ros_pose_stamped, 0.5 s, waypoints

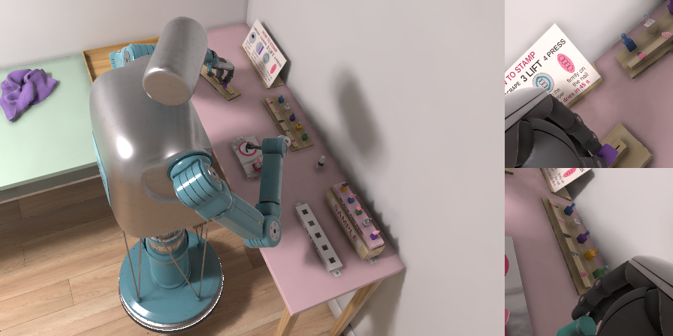R 445 11 897, 5 3 -100, 79 62 6, 14, tips 16 30 124, 24 58 125, 6 60 126. L 408 455 880, 0 1 -100, -99 -16 0, 0, tips 16 -41 123, 21 -53 124, 4 -52 125. Base. Camera -157 -846 2213, 30 51 -80, 91 -40 9
right_pose: {position: {x: 0.4448, y: 0.0114, z: 0.8968}, orientation: {x: 0.438, y: 0.899, z: 0.027, w: 0.015}}
right_gripper: {position: 0.0136}
right_thumb: {thumb_x: 0.0155, thumb_y: 0.0304, thumb_z: 0.1239}
right_index: {index_x: 0.0243, index_y: 0.0582, index_z: 0.1249}
right_middle: {middle_x: 0.0062, middle_y: 0.0598, middle_z: 0.1258}
left_pose: {position: {x: 0.4084, y: 0.4552, z: 0.8800}, orientation: {x: -0.762, y: 0.648, z: 0.004, w: 0.004}}
left_gripper: {position: 0.0000}
left_thumb: {thumb_x: 0.0158, thumb_y: -0.0406, thumb_z: 0.1235}
left_index: {index_x: 0.0208, index_y: -0.0528, index_z: 0.1244}
left_middle: {middle_x: 0.0045, middle_y: -0.0519, middle_z: 0.1252}
base: {forward: 0.0000, left: 0.0000, turn_left: 0.000}

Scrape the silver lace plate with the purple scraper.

right_pose: {position: {x: 0.4450, y: 0.0114, z: 0.8968}, orientation: {x: 0.438, y: 0.899, z: 0.027, w: 0.015}}
right_gripper: {position: 0.0000}
right_thumb: {thumb_x: 0.0165, thumb_y: 0.0481, thumb_z: 0.1181}
right_index: {index_x: 0.0226, index_y: 0.0507, index_z: 0.1222}
right_middle: {middle_x: 0.0057, middle_y: 0.0500, middle_z: 0.1217}
left_pose: {position: {x: 0.3934, y: 0.3054, z: 0.8814}, orientation: {x: -0.714, y: 0.698, z: 0.040, w: -0.031}}
left_thumb: {thumb_x: 0.0174, thumb_y: -0.0576, thumb_z: 0.1163}
left_index: {index_x: 0.0201, index_y: -0.0429, index_z: 0.1203}
left_middle: {middle_x: 0.0048, middle_y: -0.0443, middle_z: 0.1213}
base: {forward: -0.0002, left: 0.0000, turn_left: 0.000}
